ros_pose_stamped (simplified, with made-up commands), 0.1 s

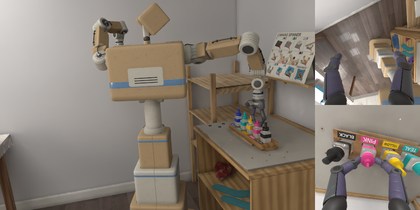R 2 -606 127, 0 0 -100, 88 48 0, 28, tips 0 -22 146, 0 22 146. L 455 279 450, 0 0 -100, 0 -100 0, 126, tips 0 75 146, 0 -74 147. Base. Camera -1634 -292 679, 96 15 -24, 14 -99 -8
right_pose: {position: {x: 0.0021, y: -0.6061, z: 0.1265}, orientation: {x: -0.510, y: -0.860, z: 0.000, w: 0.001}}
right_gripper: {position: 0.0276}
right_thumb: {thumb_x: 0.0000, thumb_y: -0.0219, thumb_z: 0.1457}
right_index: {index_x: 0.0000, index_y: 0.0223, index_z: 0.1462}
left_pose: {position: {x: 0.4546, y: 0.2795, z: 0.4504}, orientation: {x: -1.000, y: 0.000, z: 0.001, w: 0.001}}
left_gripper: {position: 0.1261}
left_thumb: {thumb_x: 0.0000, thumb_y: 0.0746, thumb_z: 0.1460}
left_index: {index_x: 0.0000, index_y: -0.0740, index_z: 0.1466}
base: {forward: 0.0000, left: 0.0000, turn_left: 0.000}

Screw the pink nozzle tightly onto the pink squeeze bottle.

right_pose: {position: {x: 0.0023, y: -0.6053, z: 0.1261}, orientation: {x: -0.694, y: -0.720, z: 0.000, w: 0.002}}
right_gripper: {position: 0.0130}
right_thumb: {thumb_x: 0.0000, thumb_y: -0.0082, thumb_z: 0.1412}
right_index: {index_x: 0.0000, index_y: 0.0013, index_z: 0.1388}
left_pose: {position: {x: 0.4543, y: 0.2796, z: 0.4504}, orientation: {x: -1.000, y: 0.000, z: 0.001, w: 0.001}}
